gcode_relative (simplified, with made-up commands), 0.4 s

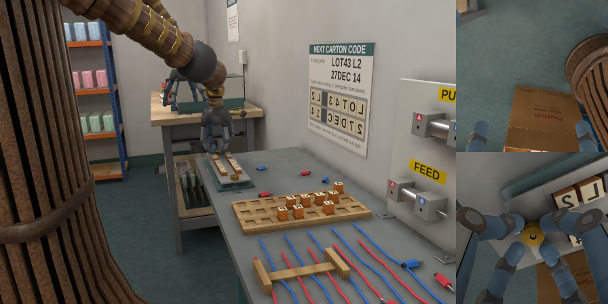R 364 472 873, 0 0 -100, -84 -54 0, 34, tips 0 -26 179, 26 0 179, 0 27 178, -27 0 179. L 211 744 1023, 0 0 -100, 93 -38 0, 195, tips 0 110 179, 110 0 179, 0 -110 179, -110 0 179. Base. Camera 413 -862 1271, -1 96 -30, 100 -1 -5

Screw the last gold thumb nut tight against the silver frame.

T1 G91 G1 X-0.6 Y0.1 Z-0.7 A0.3 B-0.2 C39.2 S23.3
T1 M100 (thumb) 0.0 6.7 0.0
T1 M100 (index) -6.1 0.1 0.1
T1 M100 (middle) 0.0 -4.1 0.0
T1 M100 (ring) 6.3 0.0 0.2
